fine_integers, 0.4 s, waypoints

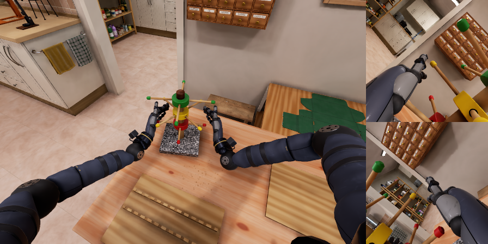R 609 -171 139, 67 73 8, 72 -68 15, 0, tips 56 103 76, 21 105 125, 4 107 125, -13 107 122, -32 102 104. L 645 -46 139, 22 -97 8, -96 -23 -16, 0, tips 56 -104 75, 21 -106 124, 4 -106 126, -12 -107 122, -32 -102 104. Base. Head -10 47. Camera 128 -14 643, 67 -11 -73, -17 -99 0
60863,-17123,13900,-16296,-8712,-18970,0,5554,10298,7581,2066,10458,12459,377,10689,12537,-1270,10708,12171,-3197,10213,10366,64492,-4641,13889,12419,-11700,15323,0,5566,-10356,7474,2130,-10606,12410,402,-10642,12557,-1234,-10672,12165,-3163,-10220,10361,0,0,0,-1692,8191

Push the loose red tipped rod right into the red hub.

60816,-17417,13872,-16300,-8713,-18978,0,5529,10360,7522,2072,10645,12418,371,10670,12539,-1294,10741,12142,-3223,10363,10279,64423,-4490,13912,12292,-11765,15198,0,5579,-10379,7484,2074,-10642,12395,399,-10629,12558,-1230,-10659,12168,-3194,-10366,10327,1,0,2,-1686,8193
